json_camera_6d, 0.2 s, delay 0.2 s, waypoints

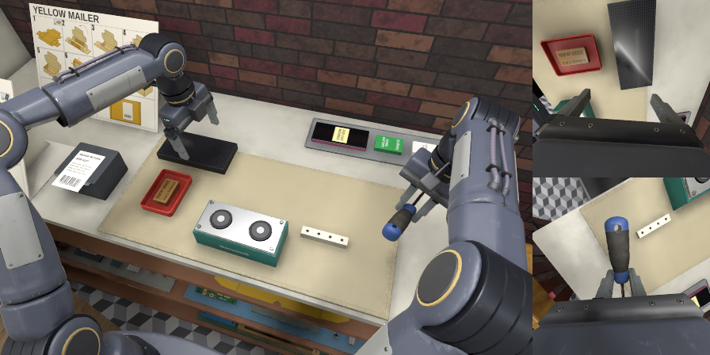R 281 64 705, -21 63 75, -73 -61 32, 26. L -158 -97 850, 16 59 79, 51 -73 44, 110. Base. Camera 1542, -4 -61 -79
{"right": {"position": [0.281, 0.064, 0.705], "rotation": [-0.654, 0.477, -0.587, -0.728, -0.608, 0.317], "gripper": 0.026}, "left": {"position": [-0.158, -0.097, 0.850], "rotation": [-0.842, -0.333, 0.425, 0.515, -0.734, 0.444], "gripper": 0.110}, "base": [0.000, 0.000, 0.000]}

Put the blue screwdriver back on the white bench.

{"right": {"position": [0.350, 0.074, 0.726], "rotation": [-0.510, 0.664, -0.547, -0.860, -0.405, 0.311], "gripper": 0.000}, "left": {"position": [-0.190, -0.109, 0.929], "rotation": [-0.914, -0.269, 0.304, 0.397, -0.748, 0.531], "gripper": 0.110}, "base": [0.000, 0.000, -0.001]}
